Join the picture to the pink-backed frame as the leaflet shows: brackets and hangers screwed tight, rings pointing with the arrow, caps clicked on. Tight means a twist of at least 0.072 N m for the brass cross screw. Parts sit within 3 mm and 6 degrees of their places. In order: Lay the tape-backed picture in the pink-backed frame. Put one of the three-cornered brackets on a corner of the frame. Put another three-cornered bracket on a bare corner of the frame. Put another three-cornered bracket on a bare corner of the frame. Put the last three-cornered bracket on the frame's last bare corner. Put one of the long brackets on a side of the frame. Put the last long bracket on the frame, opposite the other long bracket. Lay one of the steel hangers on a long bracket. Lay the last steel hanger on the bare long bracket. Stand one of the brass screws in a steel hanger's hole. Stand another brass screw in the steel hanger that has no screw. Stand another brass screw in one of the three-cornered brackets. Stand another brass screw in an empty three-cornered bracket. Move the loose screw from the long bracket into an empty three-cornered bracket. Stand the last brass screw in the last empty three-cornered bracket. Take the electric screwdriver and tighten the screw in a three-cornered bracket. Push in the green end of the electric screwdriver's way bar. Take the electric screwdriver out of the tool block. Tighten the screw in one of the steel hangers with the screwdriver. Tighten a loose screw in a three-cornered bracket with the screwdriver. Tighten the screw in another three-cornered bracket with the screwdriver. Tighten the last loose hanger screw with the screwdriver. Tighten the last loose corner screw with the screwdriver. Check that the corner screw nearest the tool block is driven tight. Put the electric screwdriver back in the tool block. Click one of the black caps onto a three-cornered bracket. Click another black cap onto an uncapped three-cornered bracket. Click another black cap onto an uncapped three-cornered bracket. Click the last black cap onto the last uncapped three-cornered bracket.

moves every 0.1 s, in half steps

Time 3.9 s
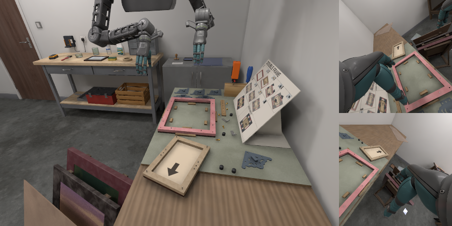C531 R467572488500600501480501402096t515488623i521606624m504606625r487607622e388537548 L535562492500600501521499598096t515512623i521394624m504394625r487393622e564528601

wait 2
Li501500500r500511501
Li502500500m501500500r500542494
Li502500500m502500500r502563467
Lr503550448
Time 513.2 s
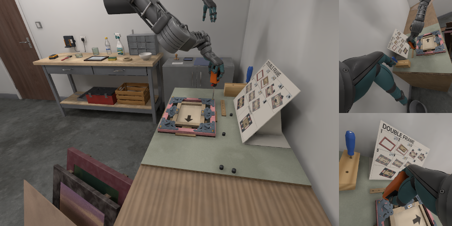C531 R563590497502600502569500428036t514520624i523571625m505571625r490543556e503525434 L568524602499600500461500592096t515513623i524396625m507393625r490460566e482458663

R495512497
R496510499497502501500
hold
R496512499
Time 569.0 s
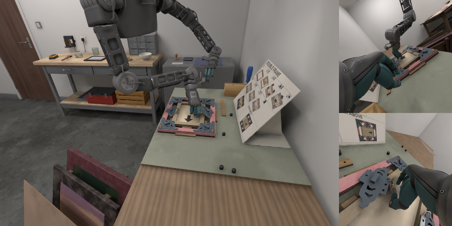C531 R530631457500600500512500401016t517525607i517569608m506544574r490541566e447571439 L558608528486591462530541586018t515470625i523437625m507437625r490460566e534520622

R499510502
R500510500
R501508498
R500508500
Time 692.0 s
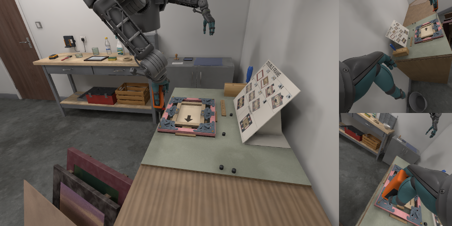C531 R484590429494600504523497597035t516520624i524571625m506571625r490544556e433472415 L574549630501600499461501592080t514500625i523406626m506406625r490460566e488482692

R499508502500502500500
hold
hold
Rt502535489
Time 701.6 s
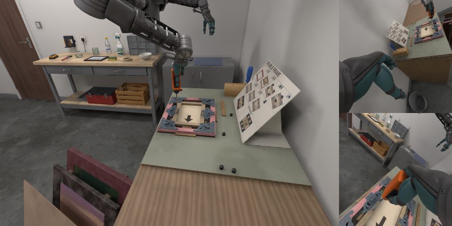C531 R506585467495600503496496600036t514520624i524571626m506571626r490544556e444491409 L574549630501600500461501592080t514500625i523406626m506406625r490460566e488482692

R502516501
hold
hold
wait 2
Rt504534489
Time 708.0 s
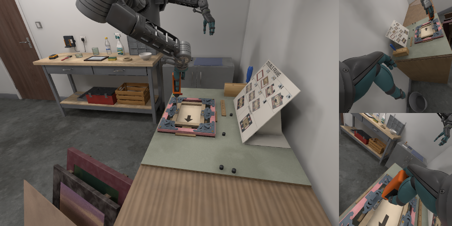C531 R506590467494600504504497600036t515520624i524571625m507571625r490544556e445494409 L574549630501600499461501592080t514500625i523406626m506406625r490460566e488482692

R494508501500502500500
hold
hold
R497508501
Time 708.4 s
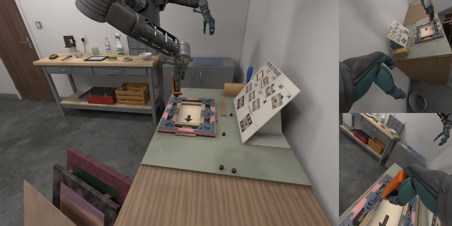C531 R506590467494600504504497600036t514520624i524571625m507572625r490544556e445493409 L574549630501600499461501592080t514500625i523406626m506406625r490460566e488482692

R497508501500502500500
Rt507534489
hold
R500498500500500500500
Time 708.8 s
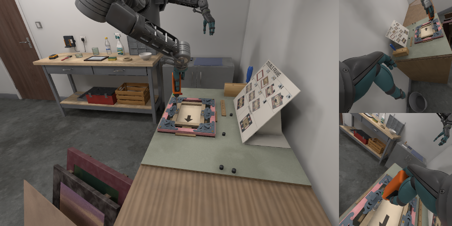C531 R506590467494600504504496600035t512521624i525570625m508573625r490544556e445493409 L574549630501600499461501592080t514500625i523406626m506406625r490460566e488482692

Rt510534489m498481493
hold
R502500501t513534489m497480493
hold
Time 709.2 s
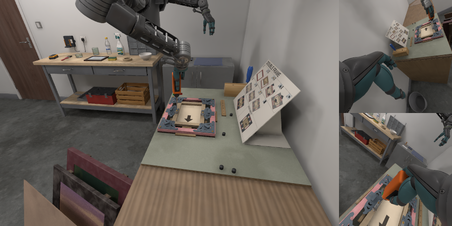C531 R506590467494600504504496600035t513521624i524570625m507572625r490544556e445493409 L574549630501600499461501592080t514500625i523406626m506406625r490460566e488482692

hold
hold
hold
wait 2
R500500500500492500500t511535488m499482493
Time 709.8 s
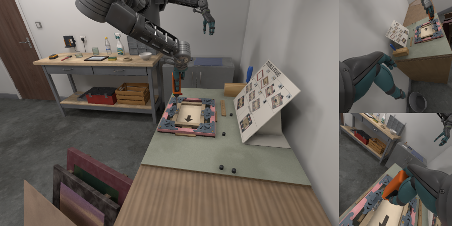C531 R506590467494600504503497600036t513520624i524571625m506572625r490544556e445493409 L574549630501600499461501592080t514500625i523406626m506406625r490460566e488482692

R499500502500482500500
R499500502500478500500
R499498502500478500500
R499498502500484500500
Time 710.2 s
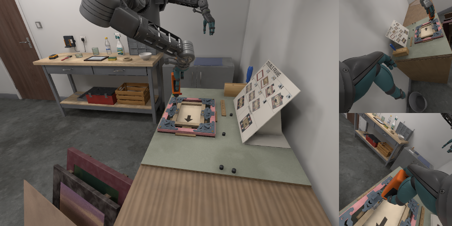C531 R506590468494600503487497599035t520520625i524571626m505570625r490544556e447497409 L574549630501600500461501592080t514500625i523406626m506406625r490460566e488482692

hold
Rt503535488m500485495
hold
Rt502535488
hold
R502500501499496502500t501535488m500485494
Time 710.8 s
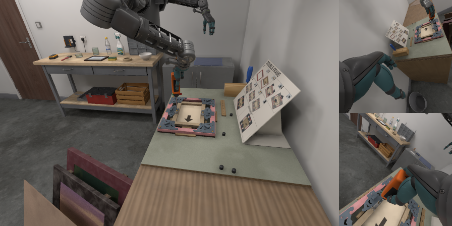C531 R506590468494600503486497599035t520520625i524571626m505570625r490544556e447498409 L574549630501600499461501592080t514500625i523406626m506406625r490460566e488482692

R502500501499490502500
R502500501500486500500
R500502500500486500500
R500502500500490500500t500535488
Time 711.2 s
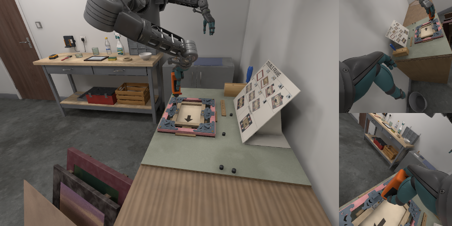C531 R506590468493600502477497597035t519520625i524571626m506570625r490544556e449500409 L574549630501600499461501592080t514500625i523406626m506406625r490460566e488482692

hold
hold
R500498500t499535488
hold
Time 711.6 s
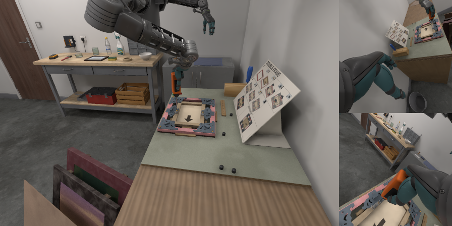C531 R506590468493600502476497597035t518520624i524571626m506570625r490544556e449501409 L574549630501600499461501592080t514500625i523406626m506406625r490460566e488482692

R500496500
R500494500
hold
R500496500
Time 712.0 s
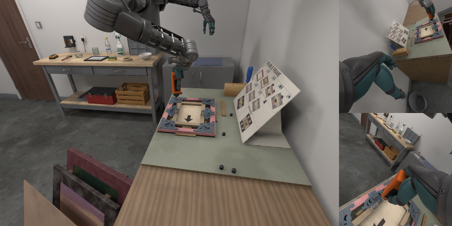C531 R506590468493600502476497597036t516520624i524571626m506571625r490544556e449500409 L574549630501600499461501592080t514500625i523406626m506406625r490460566e488482692

hold
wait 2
R500494500t500534489
R500490500
R500484500
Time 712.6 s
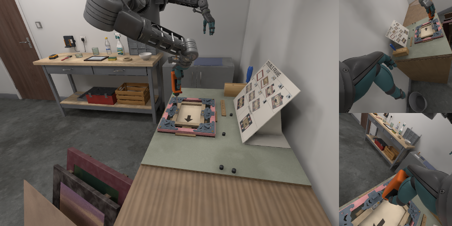C531 R506588468493600502476497597036t515520624i524571626m506571625r490544556e449500409 L574549630501600499461501592080t514500625i523406626m506406625r490460566e488482692

R500482500
R501480498
R501480498
R500476500
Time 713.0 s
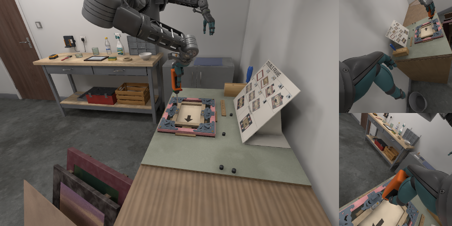C531 R506585468493600502476497597036t514520624i524571626m506571625r490544556e448498409 L574549630501600499461501592080t514500625i523406626m506406625r490460566e488482692

R500476500t503535489
R500484500
R500492500
hold
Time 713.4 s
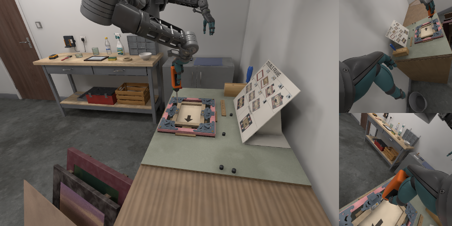C531 R506582468493600502476497597036t514520624i524571626m506571625r490544556e447496409 L574549630501600499461501592080t514500625i523406626m506406625r490460566e488482692

hold
hold
B500498495
B500493482
B500486464
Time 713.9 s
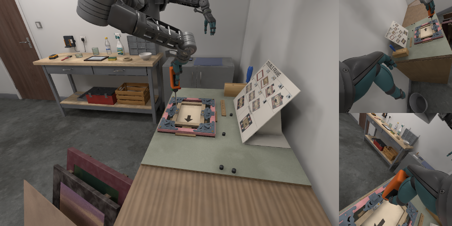C531 R503582465493600502479496598036t514520624i524571626m506571625r490544556e444496408 L576549626501600500464501593080t514500625i523406626m506406625r490460566e491482690

B501480448
B502476439
R501498498t504535488 B502476437
B503478442
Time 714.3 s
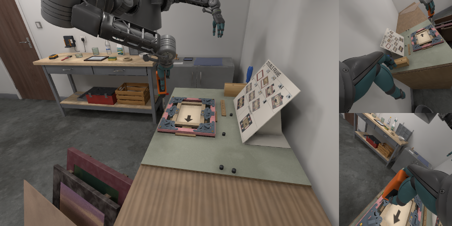C531 R485582449494600503496497600036t515520624i524571626m506571625r490544556e419496404 L585549595500600499481501598080t514500625i523406626m506406625r490460566e511482675

B503483454
B502489471
hold
hold
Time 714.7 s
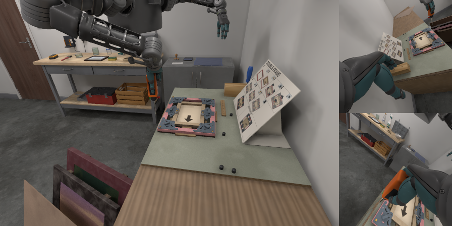C531 R478582444494600504503497600036t515520624i524571626m506571625r490544556e405496403 L587549581500600499488501599080t514500625i523406626m506406625r490460566e522482664

hold
hold
hold
hold
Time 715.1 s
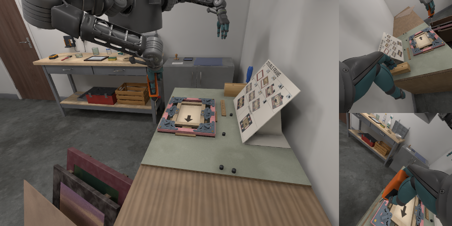C531 R478582444494600504503497600036t515520624i524571626m506571625r490544556e406496403 L587549582500600499488501599080t514500625i523406626m506406625r490460566e522482665

R509498526500498500500
R517500553500494500500
R528500580500490500500
R532500592500488500500
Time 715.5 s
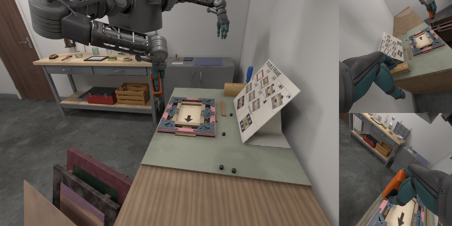C531 R482582456494600503498497600036t515520624i524571626m506571625r490544556e409503403 L587549582500600499488501599080t514500625i523406626m506406625r490460566e522482664

R535500598500486500500
R534500600500484500500
R535500598500484500500
R534500596503486499500
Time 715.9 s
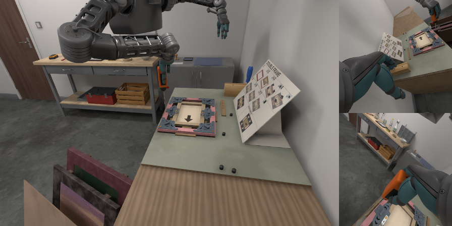C531 R489583477493600502486497599036t515520624i524571626m506571625r490544556e422523404 L587549582500600499488501599080t514500625i523406626m506406625r490460566e522482664

R534500596503486499500
R534500600500484500500e593574534
R535500601500484500500
R535500598500486500500
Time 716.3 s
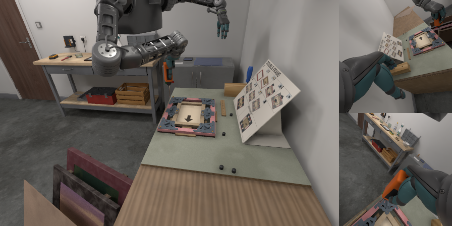C531 R496583497493600502476496597036t515520624i524571626m506571625r490544556e441539412 L587549582500600499488501599080t514500625i523406626m506406625r490460566e522482664

R530502588502488501500
R523506576501490498500
R516512552501494498500
R509516530500496500500
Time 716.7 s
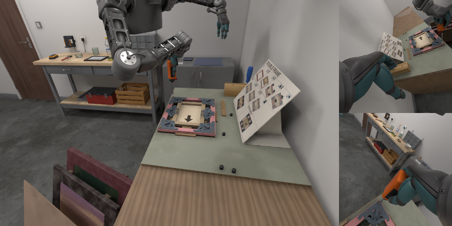C531 R501586511493600502470496595036t515520624i524571626m506571625r490544556e455547421 L587549582500600499488501599080t514500625i523406626m506406625r490460566e522482664

R504510512 L498500499
R502502504
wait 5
R502498501
Rt505535488
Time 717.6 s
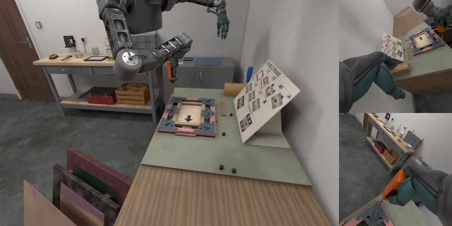C531 R501587512493600502469496595036t515520624i524571626m506571625r490544556e457548423 L587549582500600499488501599080t514500625i523406626m506406625r490460566e522482665

hold
hold
hold
R500502500
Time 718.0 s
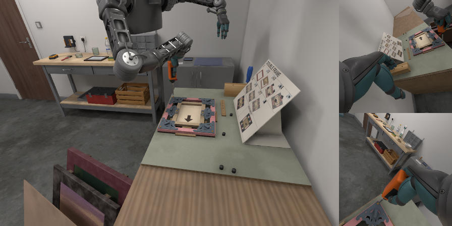C531 R501587512493600502469496595036t516520624i524571626m506571625r490544556e457548423 L587549582500600499488501599080t514500625i523406626m506406625r490460566e522482665

R498504499
R500508500499500502500
R501508498
R501506498
